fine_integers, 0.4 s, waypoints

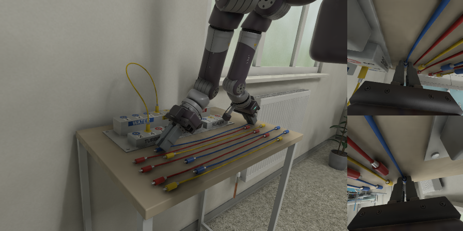R 451 -298 18, -2 -71 -71, 100 -3 0, 11. L 454 166 18, 0 71 -70, -100 1 0, 12. Base. Camera 10 507 284, 73 -62 -30, -63 -78 6
45116,-29832,1839,17877,17350,-7415,1108,45367,16596,1844,-17480,17648,7347,1150,0,0,0

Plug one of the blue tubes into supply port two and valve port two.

45146,-29997,3635,18513,16912,-6967,48,45289,16671,3669,-17800,17639,6873,4,-11,-10,0
